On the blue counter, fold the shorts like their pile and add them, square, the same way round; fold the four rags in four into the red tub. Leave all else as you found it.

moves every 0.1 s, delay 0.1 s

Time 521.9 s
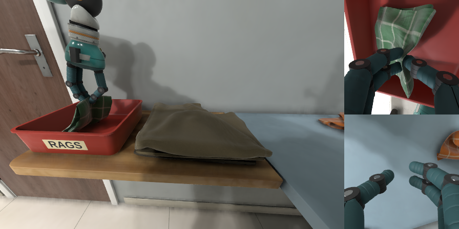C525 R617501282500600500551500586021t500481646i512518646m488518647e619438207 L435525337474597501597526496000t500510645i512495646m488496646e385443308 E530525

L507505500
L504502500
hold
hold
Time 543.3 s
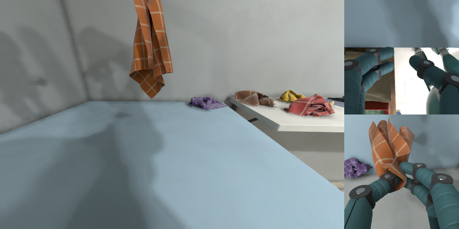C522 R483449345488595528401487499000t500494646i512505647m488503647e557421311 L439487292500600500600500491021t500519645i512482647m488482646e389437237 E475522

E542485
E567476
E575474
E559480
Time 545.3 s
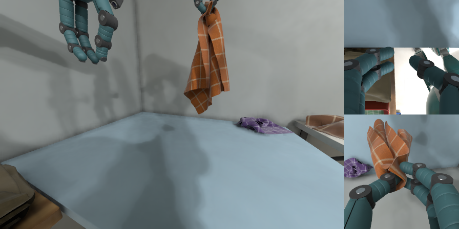C514 R523449344498595530407487534000t500494646i512505647m488503647e581420286 L463487309500600500590500457021t500519645i512482647m488482646e397436275 E495515

hold
hold
hold
hold
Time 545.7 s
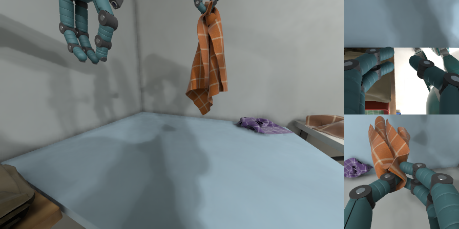C514 R523449344498595530407487534000t500494646i512505647m488503647e581420286 L463487309500600500590500457021t500519645i512482647m488482646e397436275 E495515

hold
hold
hold
hold
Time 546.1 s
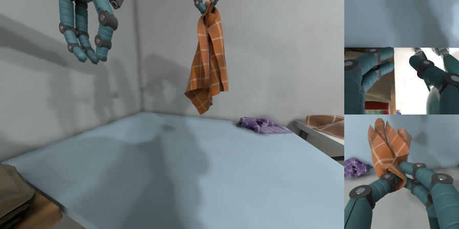C514 R523449344498595530407487534000t500494646i512505647m488503647e581420286 L463487309500600500590500457021t500519645i512482647m488482646e397436275 E495515

hold
hold
hold
hold
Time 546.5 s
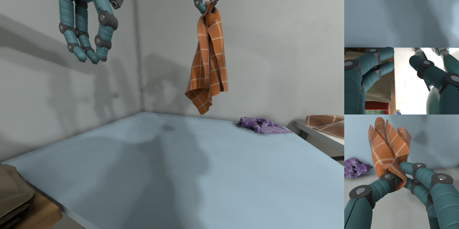C514 R523449344498595530407487534000t500494646i512505647m488503647e581420286 L463487309500600500590500457021t500519645i512482647m488482646e397436275 E495515

hold
hold
hold
hold
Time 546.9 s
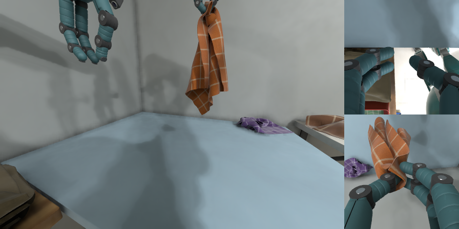C514 R523449344498595530407487534000t500494646i512505647m488503647e581420286 L463487309500600500590500457021t500519645i512482647m488482646e397436275 E495515

hold
hold
hold
hold
hold
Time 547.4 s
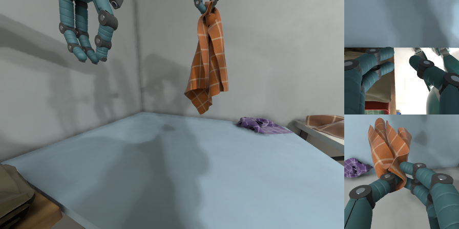C514 R523449344498595530407487534000t500494646i512505647m488503647e581420286 L463487309500600500590500457021t500519645i512482647m488482646e397436275 E495515

hold
hold
hold
Lt500502500i500499500m500499500
